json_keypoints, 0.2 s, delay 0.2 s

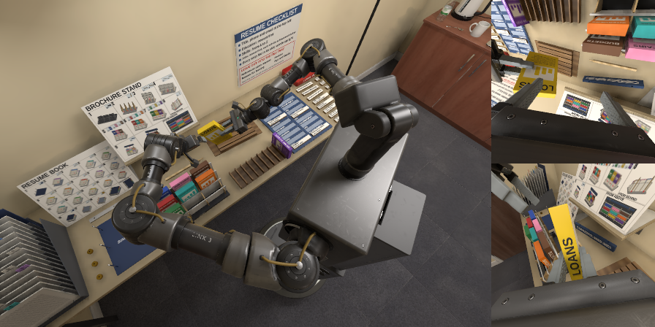R 585 -137 325, 62 62 -48, 73 -68 6, 24. L 619 25 370, 20 -51 -84, 56 76 -33, 110. Base. Camera 120 348 1184, 28 -40 -87, -85 -53 -3
{"right": {"points": [511.1, -210.8, 382.9, 569.3, -121.6, 323.4, 601.2, -151.4, 326.0]}, "left": {"points": [594.9, 86.3, 470.5, 655.8, 74.7, 349.0, 583.1, -24.1, 391.2]}, "base": [0.0, 0.0, 0.000]}

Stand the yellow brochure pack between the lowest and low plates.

{"right": {"points": [518.0, -216.6, 385.2, 583.1, -130.1, 332.4, 598.3, -143.1, 333.7]}, "left": {"points": [606.6, 17.7, 508.8, 660.1, -9.7, 386.4, 582.0, -97.8, 440.7]}, "base": [0.0, 0.0, -0.001]}
